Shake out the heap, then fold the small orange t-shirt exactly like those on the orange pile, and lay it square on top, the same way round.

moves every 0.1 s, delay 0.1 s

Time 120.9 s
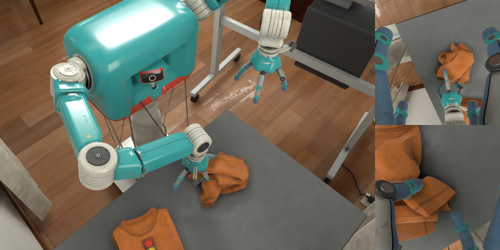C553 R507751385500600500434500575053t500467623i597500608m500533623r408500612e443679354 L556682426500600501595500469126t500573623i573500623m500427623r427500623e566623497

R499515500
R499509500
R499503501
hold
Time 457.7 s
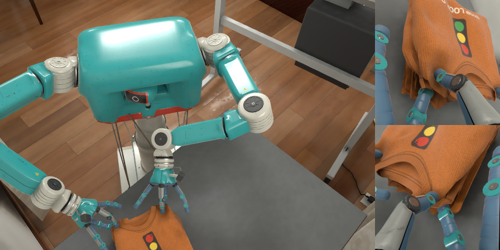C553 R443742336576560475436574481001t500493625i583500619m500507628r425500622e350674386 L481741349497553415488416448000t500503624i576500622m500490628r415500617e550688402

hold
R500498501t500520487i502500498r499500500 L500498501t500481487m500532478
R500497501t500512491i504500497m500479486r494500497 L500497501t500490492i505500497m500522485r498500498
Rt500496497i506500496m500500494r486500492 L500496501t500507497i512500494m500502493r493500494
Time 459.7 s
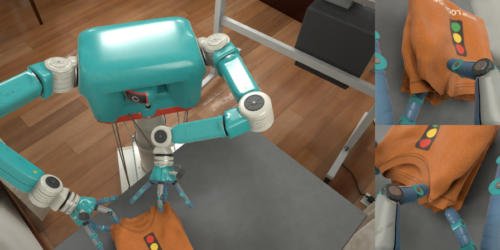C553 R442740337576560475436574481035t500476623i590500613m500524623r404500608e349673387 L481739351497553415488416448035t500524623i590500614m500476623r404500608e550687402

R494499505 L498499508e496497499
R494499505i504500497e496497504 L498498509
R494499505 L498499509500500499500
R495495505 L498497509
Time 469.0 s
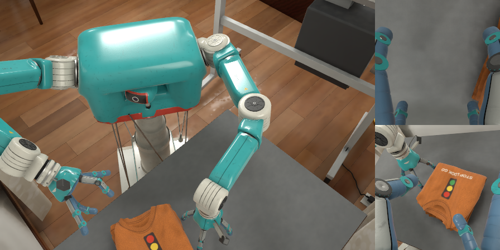C553 R446688333578556472438575477066t500460623i593500611m500539623r404500608e352650398 L514746338500600500468500405126t500573623i573500623m500427623r427500623e549689401

L495498499
L495498498
L495499498
L496499499
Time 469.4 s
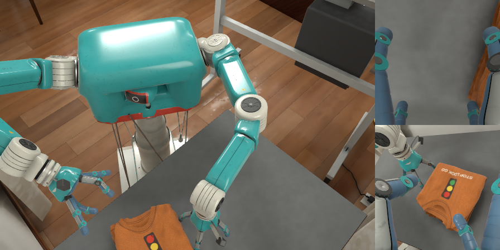C553 R446688333578556472438575477066t500460623i593500611m500539623r404500608e352650398 L512746337500600500468500405126t500573623i573500623m500427623r427500623e546689401

L496498499
L496498499
L496498499
L496499499
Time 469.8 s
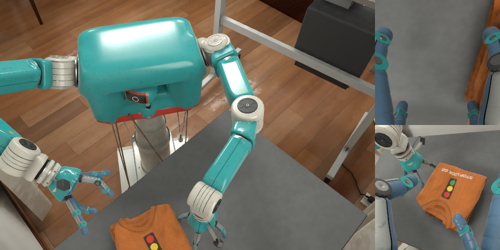C553 R446688333578556472438575477066t500460623i593500611m500539623r404500608e352650398 L510746336500600500468500405126t500573623i573500623m500427623r427500623e544689400

hold
hold
hold
L500497500
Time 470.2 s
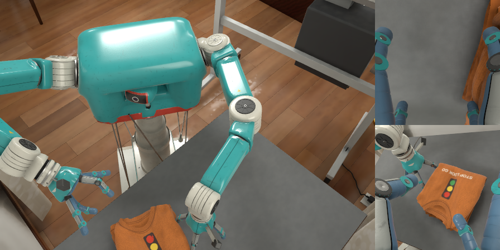C553 R446688333578556472438575477066t500460623i593500611m500539623r404500608e352650398 L509746336500600500468500405126t500573623i573500623m500427623r427500623e542689400

L499496500
L498496500
L497496500
hold
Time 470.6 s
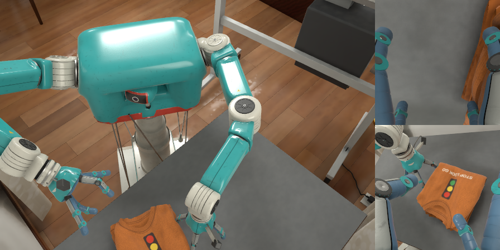C553 R446688333578556472438575477066t500460623i593500611m500539623r404500608e352650398 L509745335500600500468500405126t500573623i573500623m500427623r427500623e542689400

L498497500
L498497500
L497497500
L497497500
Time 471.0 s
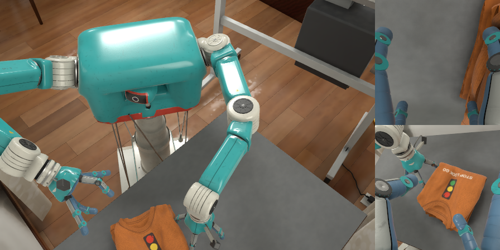C553 R446688333578556472438575477066t500460623i593500611m500539623r404500608e352650398 L508745335500600500468500405126t500573623i573500623m500427623r427500623e540689400

L497498499
hold
L498498500
hold
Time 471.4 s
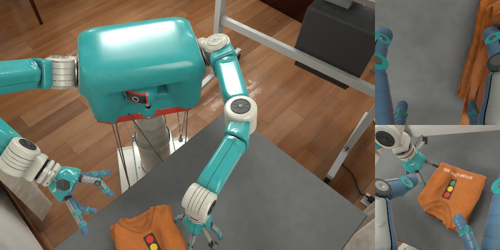C553 R446688333578556472438575477066t500460623i593500611m500539623r404500608e352650398 L507744334500600500468500405126t500573623i573500623m500427623r427500623e539689399

hold
hold
hold
L506499504
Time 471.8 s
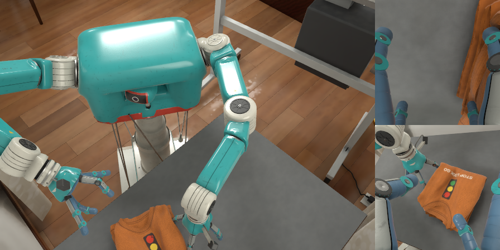C553 R446688333578556472438575477066t500460623i593500611m500539623r404500608e352650398 L506744334500600500468500405126t500573623i573500623m500427623r427500623e538689399

L512499507
L516498508
L516497509
L515494510
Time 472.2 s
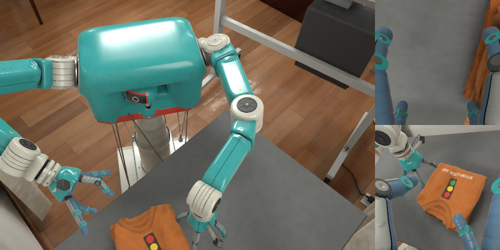C553 R446688333578556472438575477066t500460623i593500611m500539623r404500608e352650398 L511744336500600500468500405126t500573623i573500623m500427623r427500623e545688400

L515491511
L514488512498500501500
L512486512497500501500
L511484512496500502500
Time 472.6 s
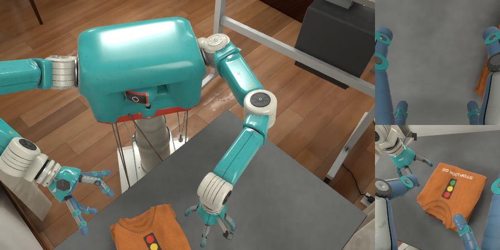C553 R446688333578556472438575477066t500460623i593500611m500539623r404500608e352651398 L517741341499600499468499405126t500573623i573500623m500427623r427500623e555686404

Re500500500 L509483512495500503500e525488514
L508483513494500503500
L507482514494500503500
L506482515495500503500
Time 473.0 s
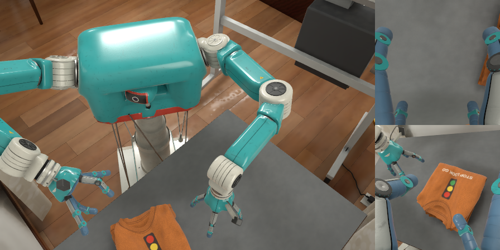C553 R446688333578556472438575477066t500460623i593500611m500539623r404500608e352650398 L522735345496600491468490406126t500573623i573500623m500427623r427500623e565681409

L505481515495500503500
L504480516494500503500
L502479516494500503500
L501479516495500503500
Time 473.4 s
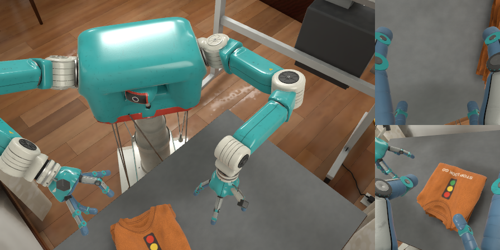C553 R446688333578556472438575477066t500460623i593500611m500539623r404500608e352650398 L524727351491598483469481407126t500573623i573500623m500427623r427500623e575677416

L499479515495500503500
L497479515495500503500
L496479515496500503500
L495479514496500503500
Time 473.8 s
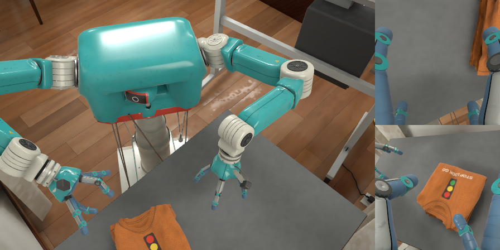C553 R446688333578556472438575477066t500460623i593500611m500539623r404500608e352650398 L524719358487596475470472409126t500573623i573500623m500427623r427500623e581674423

L494480513496501502500
L493481512496500502500
L493483511496500502500
L496489507
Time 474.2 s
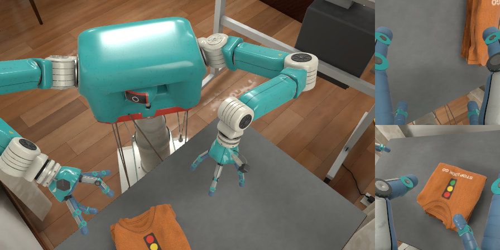C553 R446688333578556472438575477066t500460623i593500611m500539623r404500608e352650398 L521710363483594469471465411126t500573623i573500623m500427623r427500623e583671427

hold
hold
hold
hold
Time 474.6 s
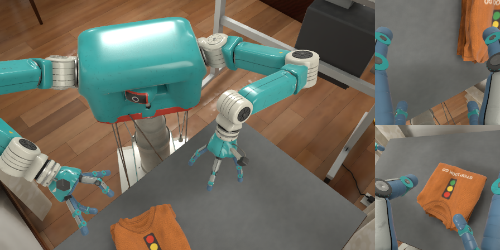C553 R446688333578556472438575477066t500460623i593500611m500539623r404500608e352650398 L520708364482593467471463412126t500573623i573500623m500427623r427500623e584670428

hold
hold
L500498501
hold
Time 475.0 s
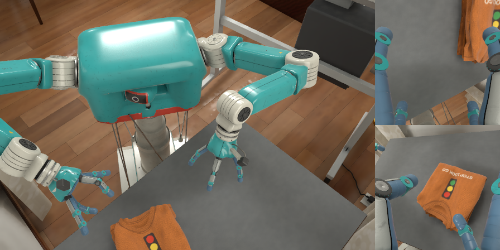C553 R446688333578556472438575477066t500460623i593500611m500539623r404500608e352650398 L520708364482593467471463412126t500573623i573500623m500427623r427500623e584670428

hold
hold
hold
hold
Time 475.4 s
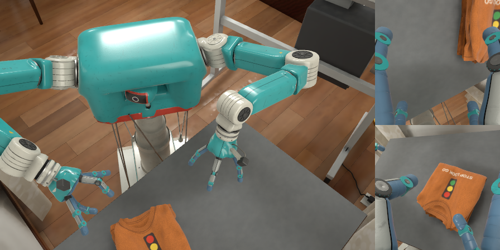C553 R446688333578556472438575477066t500460623i593500611m500539623r404500608e352650398 L520708364482593467471463412126t500573623i573500623m500427623r427500623e584670428

done
